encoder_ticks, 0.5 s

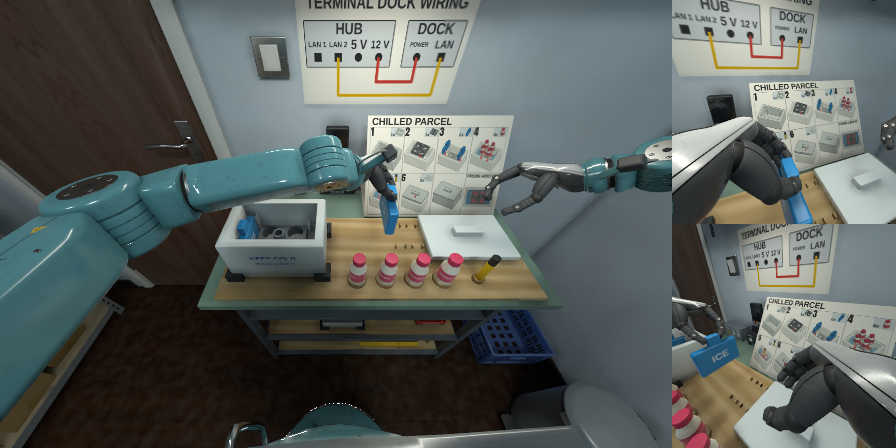R joints 83 77 -80 80 137 -57 -13, 504 -387 190, -14 65 -74, 98 21 0, 40, tips 15 20 124, 21 74 125, 4 74 125. L joints 88 10 -84 90 -136 51 -76, 540 -150 203, -3 -68 -73, -100 4 0, 26, tips 15 -27 124, 21 -68 125, 4 -69 125. Torso joints 318. Base. Head -3 47. Camera 144 -4 523, 68 -4 -73, -5 -100 0
2988,2929,1134,2953,3604,1398,1902,40,15,20,124,21,74,125,4,74,125,3045,2164,1087,3072,506,2629,1180,26,15,-27,124,21,-68,125,4,-69,125,318,0,0,2048,2014,2582

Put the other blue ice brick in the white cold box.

2988,2929,1134,2954,3603,1398,1902,40,15,20,124,21,75,125,4,75,125,3097,2413,1128,3283,642,2646,1110,12,17,-50,116,20,-52,120,4,-62,122,318,0,0,2048,2013,2582
